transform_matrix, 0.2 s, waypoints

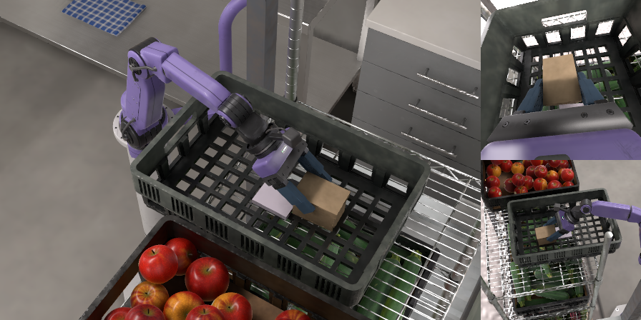R 546 273 64, 52 57 -64, 74 -68 0, 64. Camera 1259 -33 1147, -60 14 -79, 23 97 0
matrix: 0.433 0.735 0.522 0.546 0.466 -0.678 0.569 0.273 0.772 -0.003 -0.636 0.064; gripper: 0.064

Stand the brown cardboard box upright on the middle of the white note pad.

matrix: 0.412 0.735 0.538 0.548 0.446 -0.678 0.585 0.274 0.794 -0.001 -0.607 0.062; gripper: 0.060
